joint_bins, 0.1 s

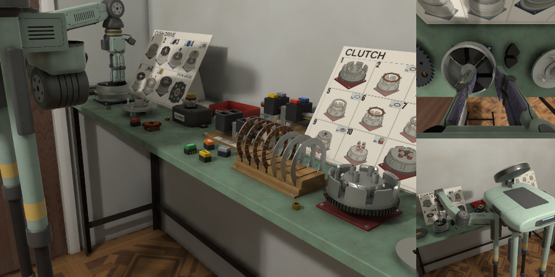R joints -97 106 79 87 74 101 7, 560 424 108, 0 0 -100, 0 -100 0, 39. Torso joints 591. Base. Camera -61 -1011 356, 57 76 -31, 81 -59 1

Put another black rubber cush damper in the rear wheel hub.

128 128 128 128 128 128 128 0 128 128 128 128
